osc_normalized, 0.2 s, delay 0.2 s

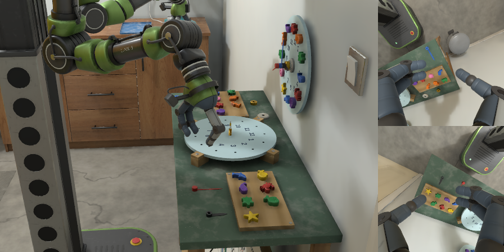R 363 -442 236, 0 0 -100, -53 85 0, 52, tips 0 -35 132, 12 34 133, -12 34 133. L 367 434 236, 0 0 -100, 54 84 0, 52, tips 0 35 132, 12 -34 133, -12 -34 133. Base. Camera 273 -1364 728, 6 89 -44, 100 -7 -1

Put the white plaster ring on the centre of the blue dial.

[-0.001, 0.003, 0.002, 0.000, 0.000, 0.000, 0.18, 0.000, 0.000, 0.000, 0.000, 0.000, 0.000, 0.000, 0.000, 0.000, -0.001, 0.003, -0.001, 0.000, 0.000, 0.000, 0.18, 0.000, 0.000, 0.000, 0.000, 0.000, 0.000, 0.000, 0.000, 0.000, 0.006, -0.090, -0.002]
